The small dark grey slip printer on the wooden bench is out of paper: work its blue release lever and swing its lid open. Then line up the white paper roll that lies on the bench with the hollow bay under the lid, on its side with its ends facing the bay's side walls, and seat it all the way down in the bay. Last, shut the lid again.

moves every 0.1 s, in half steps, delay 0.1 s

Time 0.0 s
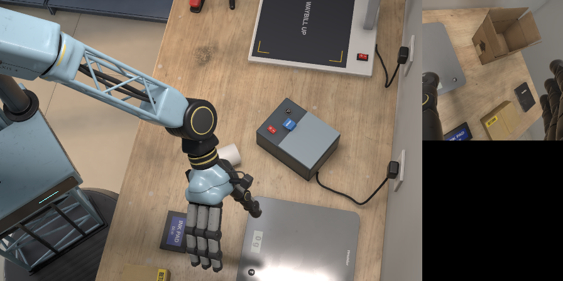C566 R482807331524573437443458429152t500408676i530590678m500590678r470590678e382676378

hold
Ri500503499r500503499
Ri500513494r500513494
Ri500520490r500520490
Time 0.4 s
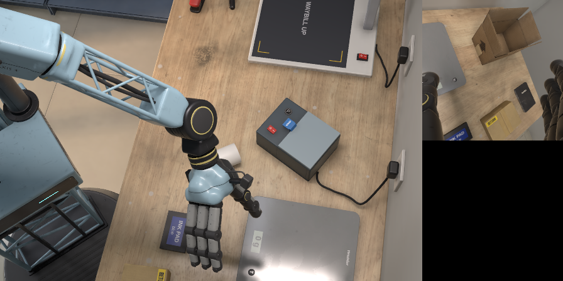C566 R482807331524573437443458429152t500408676i530595677m500590678r470595677e382676378

Ri500527483r500527483
Ri500521485r500521485
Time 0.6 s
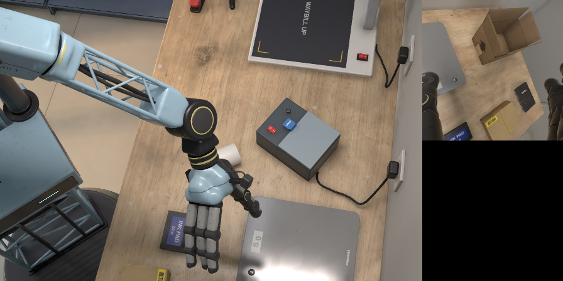C566 R482807331524573437443458429152t500407676i530615665m500590678r470615665e382676378

Ri500513490r500513490
Ri500507494r500507494
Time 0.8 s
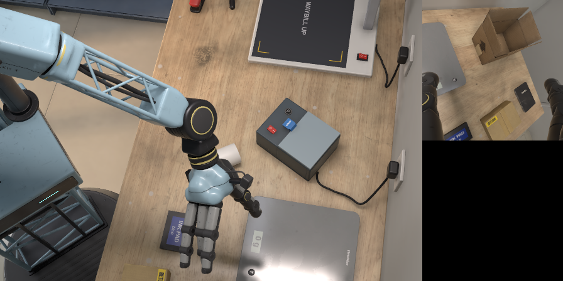C566 R482807332524573437443458429152t500407676i530622659m500590678r470622659e382676378

hold
hold
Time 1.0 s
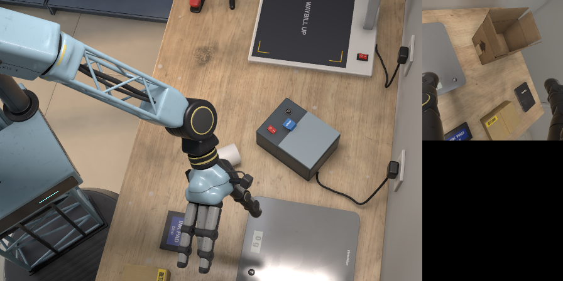C566 R482807331524573437443458429152t500407676i530624657m500590678r470624657e382676378

R500502507
R503508518500500497500
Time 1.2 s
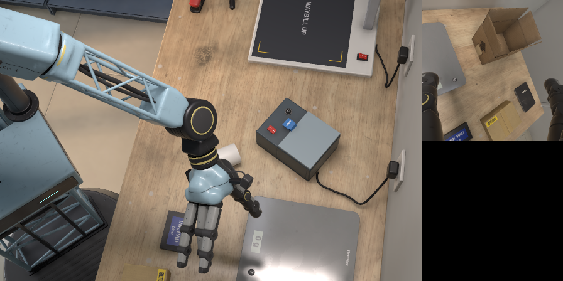C566 R482807332524573437443458429152t500407676i530625657m500590678r470625657e382676378

R507518542501500494500
R514526567503500490500
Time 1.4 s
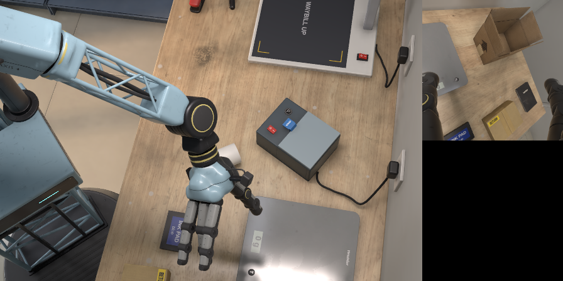C566 R483809337526573437442460429152t500407676i530625657m500590678r470625657e383677379

R517534588503500488500
R519538597502502486500
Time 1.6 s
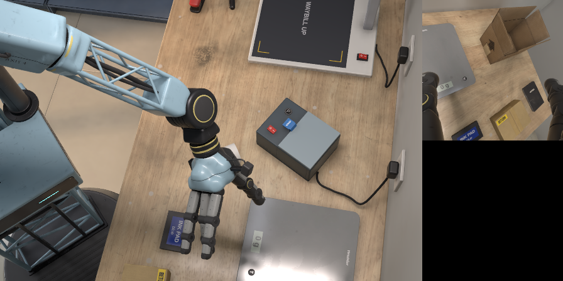C566 R485813347529573438440463429152t500407676i530625657m500590678r470625657e385678383

R519542601502502486500e527528558
R521542603505500486500e523528560
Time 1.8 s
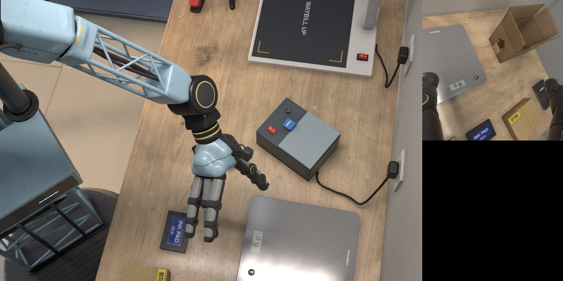C566 R487816355532572438438466429152t500407676i530625657m500590678r470625657e388681389

R519542601505500486500
R521540600505500486500
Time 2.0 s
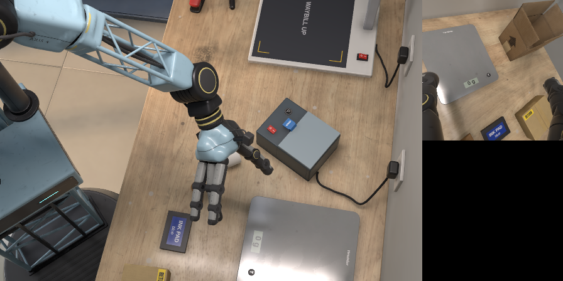C566 R490822368536571439436471429152t500407676i530625657m500590678r470625657e390684395

R521542600505500486500
R521542603505498486500
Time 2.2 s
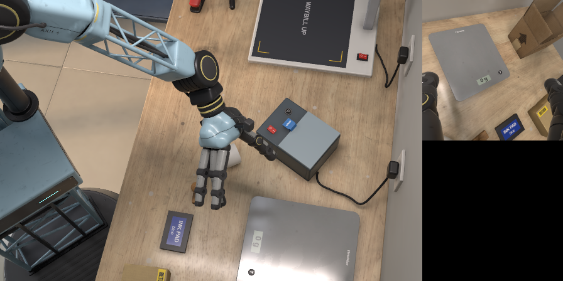C566 R492825376538570440435474429152t500407676i530625657m500590678r470625657e393688401

R518540602506498485500
R519540601506498485500e513538563
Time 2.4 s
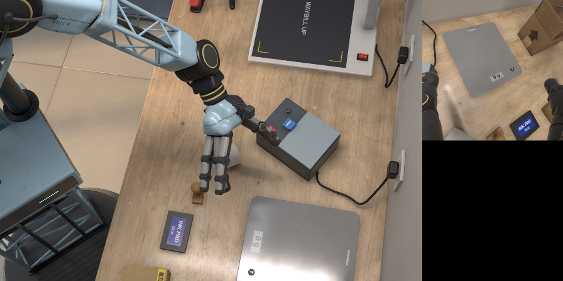C566 R494830389543569442434480428152t500407676i530625657m500590678r470625657e395692406

R520540598506500485500e513542566
R519542601506500485500e511544564
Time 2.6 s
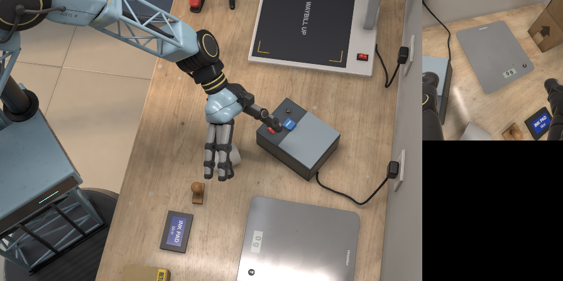C566 R496835400546568443432485428152t500407676i530625657m500590678r470625657e396696413

R519542601507498487500e511544560
R519542601507498487500e513546550
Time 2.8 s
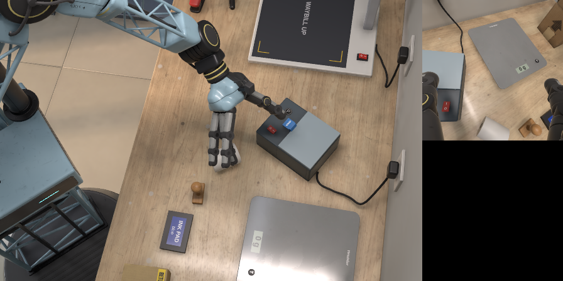C566 R498838408548568444432489427152t500407676i530625657m500590678r470625657e398701420

R519538597507498487500e523544533
R518538589509498488500e522542529
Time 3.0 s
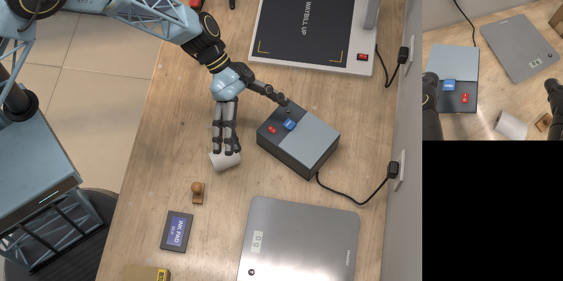C566 R500842418551567446432493427152t500407676i530625657m500590678r470625657e400706424

R516528571507498490500e513534527
R509520548505498494500e504524525
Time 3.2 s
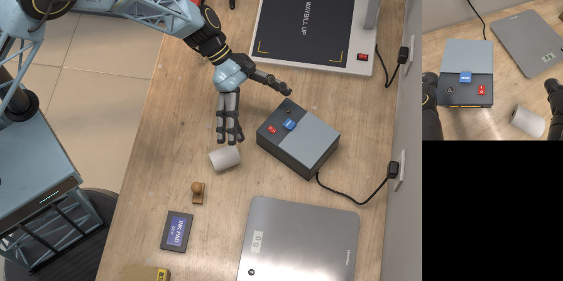C566 R502846428554566448432498427152t500407676i530625657m500590678r470625657e402710427

R503510528504498495500e501512514
Re499504506
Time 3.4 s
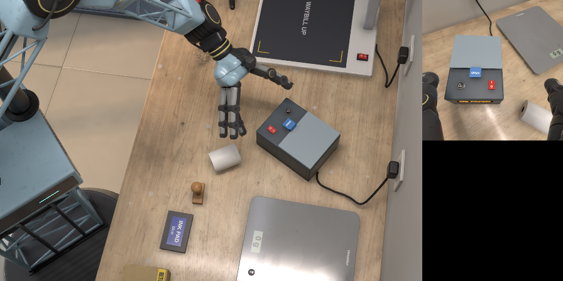C566 R502847430555566449432500427152t500407676i530625657m500590678r470625657e402711428

hold
hold
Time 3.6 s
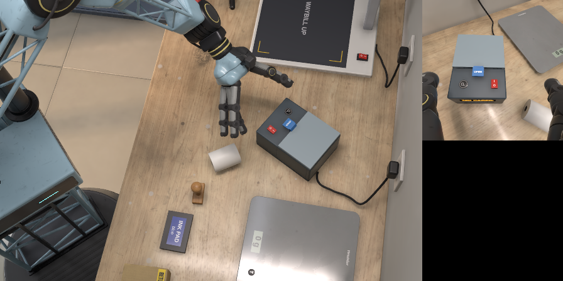C566 R502847430556566449432500427152t500407676i530625657m500590678r470625657e402711429

hold
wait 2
R499498498
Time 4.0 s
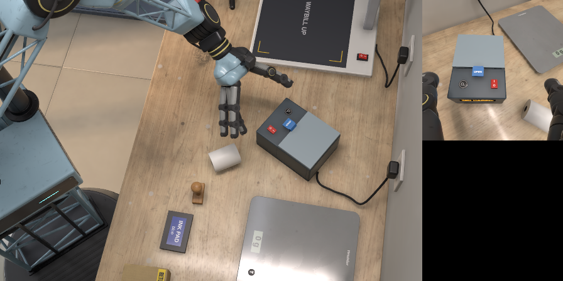C566 R502847430556566449432500426152t500407676i530625657m500590678r470625657e402711428

hold
hold
R499500498
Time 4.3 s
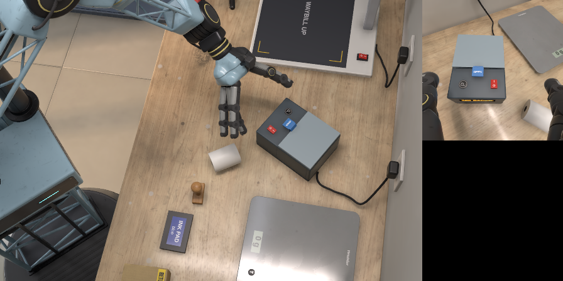C566 R502847430556566449432500426152t500407676i530625657m500590678r470625657e401711428

R500506490
R500512477501500502500
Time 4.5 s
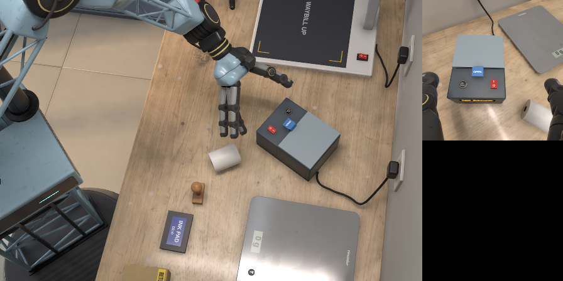C566 R502847429556566449432500426152t500407676i530625657m500590678r470625657e402711428

R502524460502500503500
R503530448502498503500
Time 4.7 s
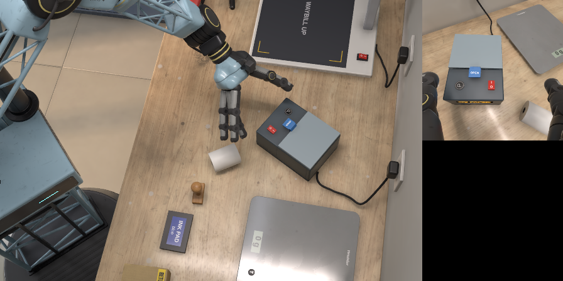C566 R503849425555567449432500427152t500407676i530625657m500590678r470625657e403711427

R501536439502498503500
R501536439504498505500e514506489
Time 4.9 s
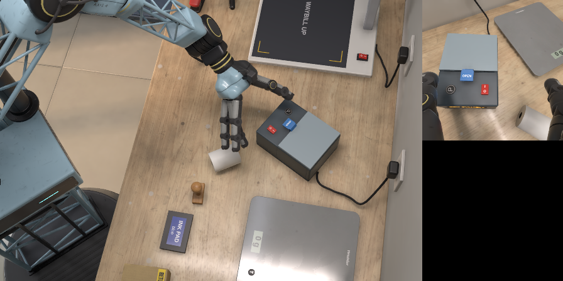C566 R503853419555567450433500426152t500407676i530625657m500590678r470625657e405712425

R501534446e514508492
R501532459502498503500e514510495
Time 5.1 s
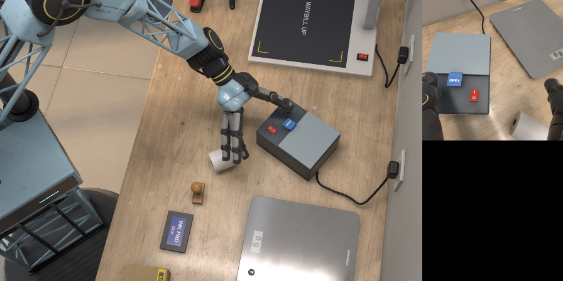C566 R503858412554569452433500426152t500407676i530625657m500590678r470625657e406713425

R499530473
R498530484
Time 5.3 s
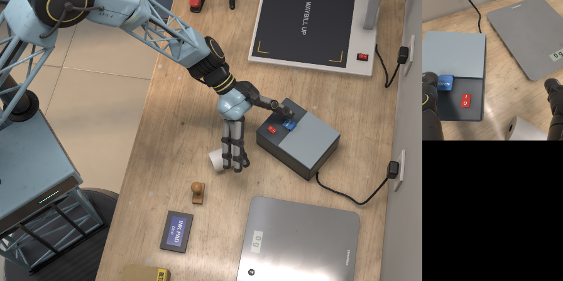C566 R503861410554570452434500425152t500407676i530625657m500590678r470625657e408714425

R496526495
R496524501
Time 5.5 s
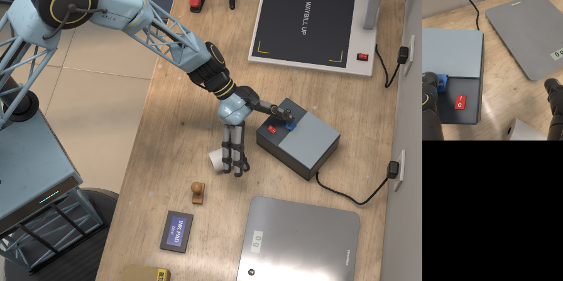C566 R503863410553570452434500425152t500407676i530625657m500590678r470625657e409716425

R495518504
R494516505
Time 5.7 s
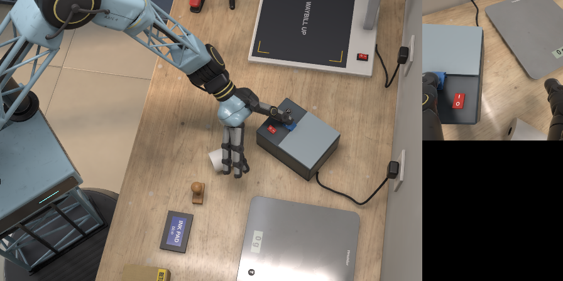C566 R502865410554570452434500425152t500407676i530625657m500590678r470625657e409717426

R492518506
R495518506
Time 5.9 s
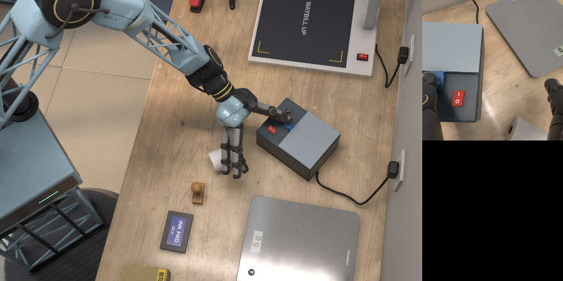C566 R502866411554570453434501425152t500406675i530625657m500590678r470625657e409718427

R497514502
Rt500501501
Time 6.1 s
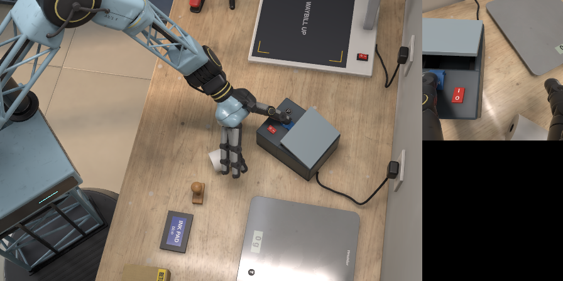C566 R501867411555569453434502425152t500406675i530625657m500590678r470625657e409719428

hold
Rt500502501
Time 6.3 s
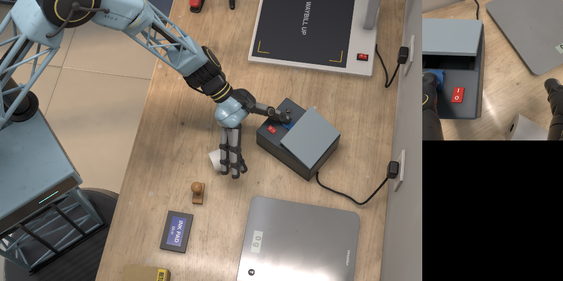C566 R501867411555569454434503425152t500407676i530625657m500590678r470625657e409719428

R502506499
R503496498
R506488495
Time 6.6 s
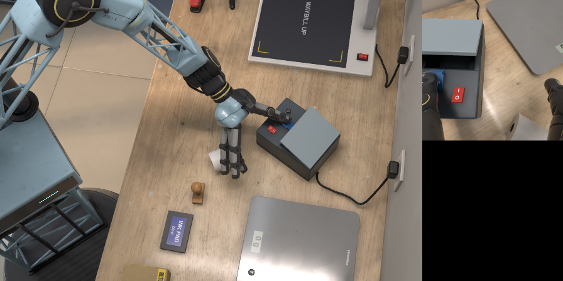C566 R501867411555570454434503425152t500407676i530625657m500590678r470625657e409718428

R511484489t500502500
R516486485
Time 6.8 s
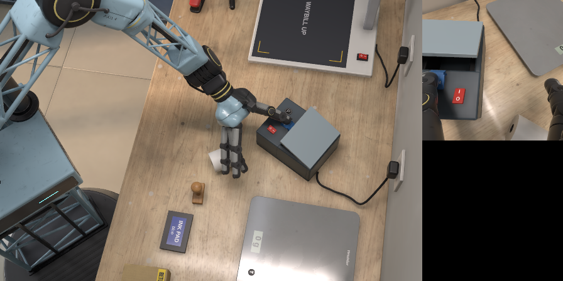C566 R502866411554570453434501425152t500407676i530625657m500590678r470625657e409717426

R521490479
R526490475
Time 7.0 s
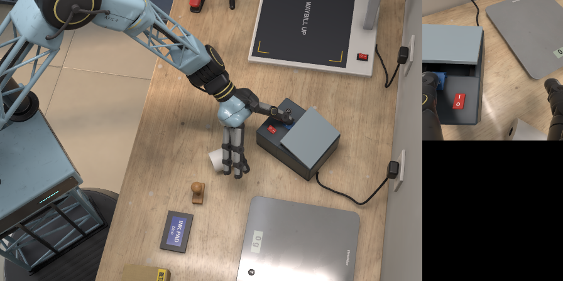C566 R504864409554570452434500425152t500408676i530625657m500590678r470625657e410717424

R529476473t500499500e505490481
R532460473e501480474
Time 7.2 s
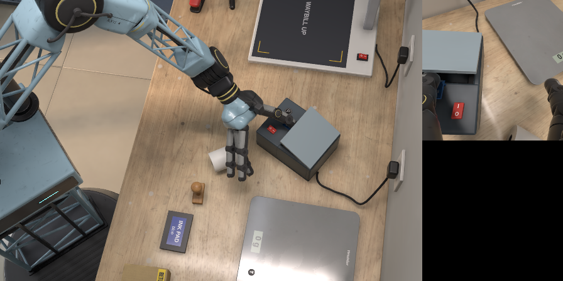C566 R507863406553570452434500425152t500409676i530625657m500590678r470625657e411716422

R534448469t500499500e500472467
R536444468t500499500e499470463
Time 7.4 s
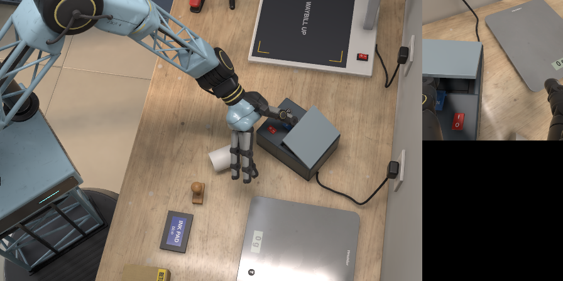C566 R510859404554570452434500425152t500408676i530625657m500590678r470625657e411714419

R537448466e501474462
R539454465e504480462
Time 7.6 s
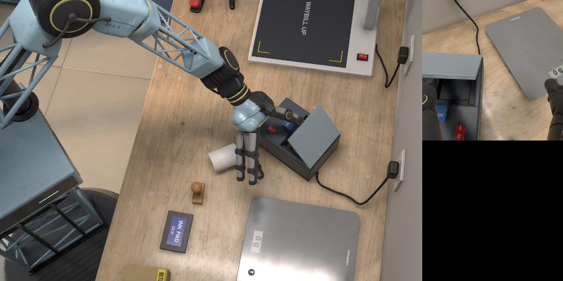C566 R515852399553570452434500425152t500407676i530625657m500590678r470625657e411711415

R539464462e507488467
R539474465e509494473
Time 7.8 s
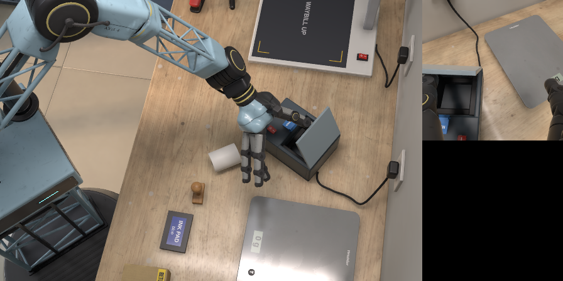C566 R519848396553570452434499425152t500407676i530625657m500590678r470625657e412709411

R531482471e510498480
R524488479
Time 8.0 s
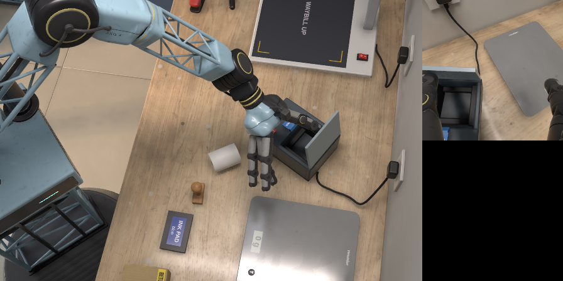C566 R522846393553570452434499425152t500406676i530625657m500590678r470625657e413709409

R513494487t500501501
hold
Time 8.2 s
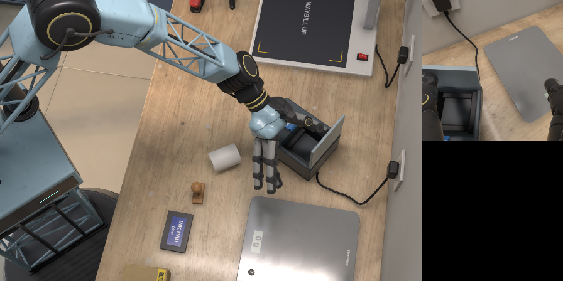C566 R525845391553570452434499425152t500406676i530625657m500590678r470625657e414709408

hold
hold
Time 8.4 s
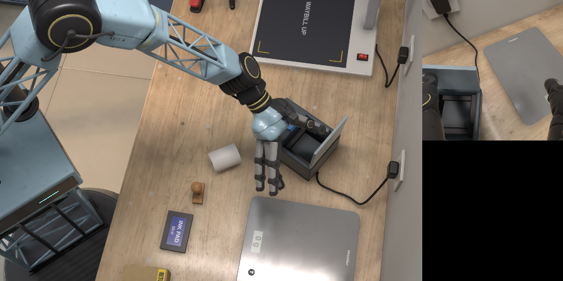C566 R525845391553570452434500425152t500407676i530625657m500590678r470625657e414709408

Rt500501500
R498498501t500502500m500499500
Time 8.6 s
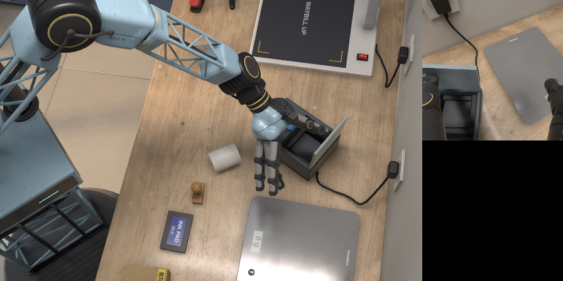C566 R525845391554570452434500425152t500408677i530625657m500590678r470625657e414709408

R489498509500502500500t500505499m500495500
R476498518501506502500t500508499m500492500
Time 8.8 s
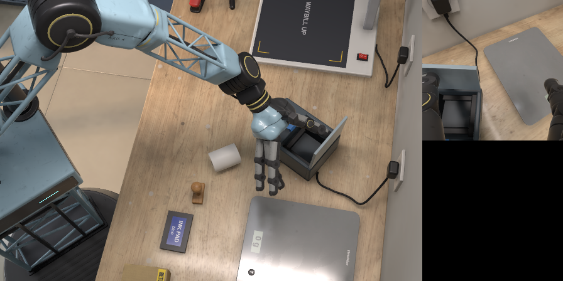C566 R524845391553570452433500425152t500410677i530625657m500588678r470625657e413709408

R454498535501510502500t500509499m500490500
R435498547501516502500t500510499m500490499
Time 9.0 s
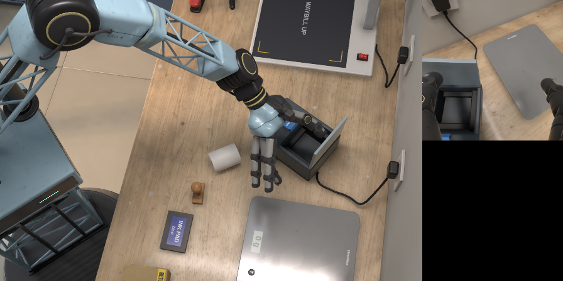C566 R520845395551570451431500428141t500416676i530625657m500581679r470625657e412708409

R419502555501518502500t500509500m500490500e470490533
R409508555501520502500t500507500m500490500e470492536
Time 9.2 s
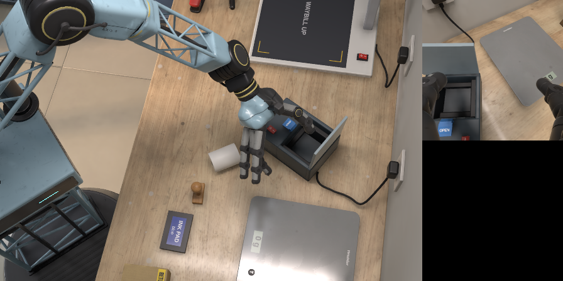C566 R509845402547571448426500433126t500423676i530625657m500573678r470625657e409707412

R402516550502522503500t500506500m500490500e471494535
R401520545502522503500t500506500m500496500
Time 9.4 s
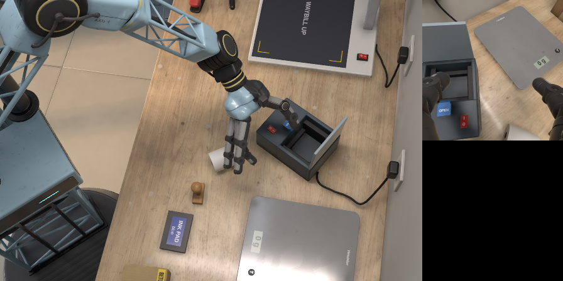C566 R502846406544572446422501438119t500426676i530625657m500568678r470625657e405706416

R403528544502522503500t500507500m500496500
R406536542502522503500t500501500i500499501m500496500
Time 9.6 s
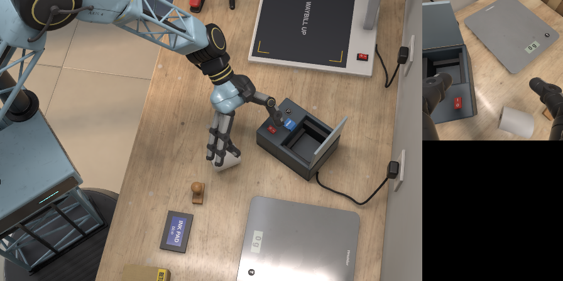C566 R489850411538573443416501445112t500430676i530625657m500566678r470625657e403705419

R417546536501522504500t500507501i500495504m500480500r500495504
R427554530501520504500t500499500i500500501m500499500r500500501
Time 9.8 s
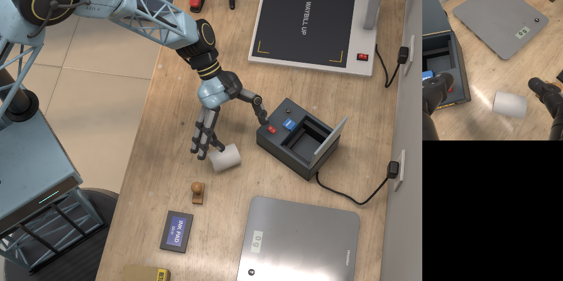C566 R482853414534573441413500450106t500431677i530623658m500560678r470624658e402707422

R438560527501520502500t500502499i500501499e506534538
R444560523501518502500t500503499e508536537
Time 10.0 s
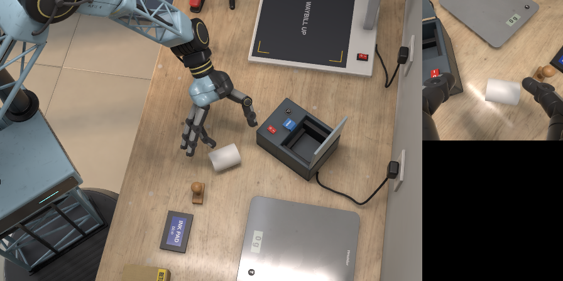C566 R476860417530574439410500456106t500431677i530623658m500560679r470623658e403711426

R461548518501512502500t500503499e508530527
R476532508501508502500e508522514
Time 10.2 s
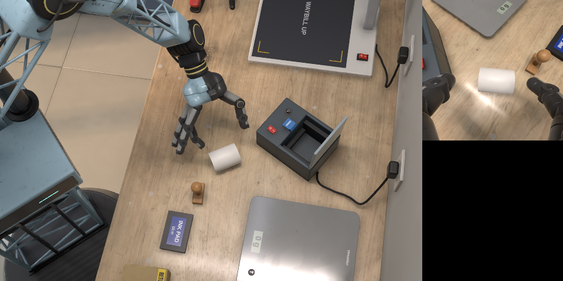C566 R471865419527574438408500460106t500434676i530624657m500563678r470624657e404714429

R490516503e506510505
Re503502500
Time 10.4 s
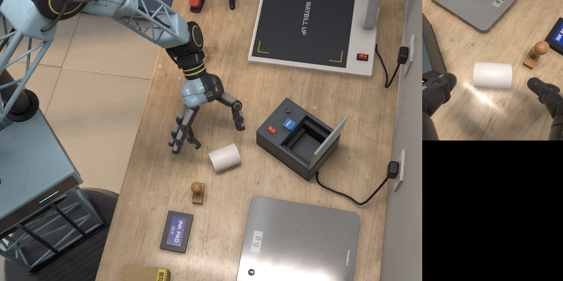C566 R470867419525574438407500462106t500434676i530624657m500563678r470624657e404716430

hold
hold
R502508493t500504500m500497500
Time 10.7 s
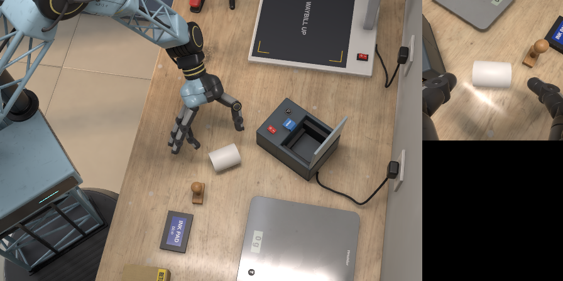C566 R470867419525574438407500462106t500434676i530624657m500563678r470624657e404716430

R505520484m500495500
R509536473501502502500t500513501i500495504m500481500r500495504
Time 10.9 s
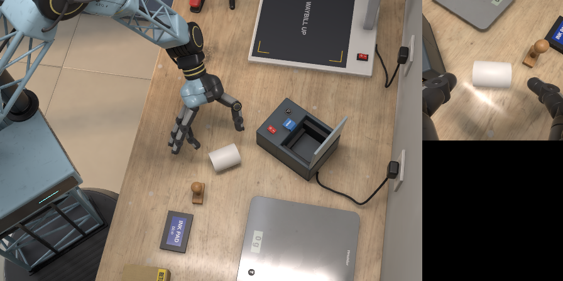C566 R470869418525574438407500462101t500437676i530624657m500561678r470624657e406717430

R513544467t500501500i500501500m500499500r500501500
R511542469502502499500t500506500i500499501m500491500r500499501
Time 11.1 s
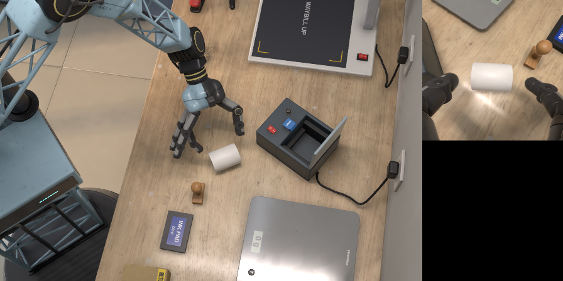C566 R471872416524575438407499463088t500441676i530622659m500552678r470622659e409720430

R509532476t500496500i500503498m500508500r500503498
R505526484e509520506
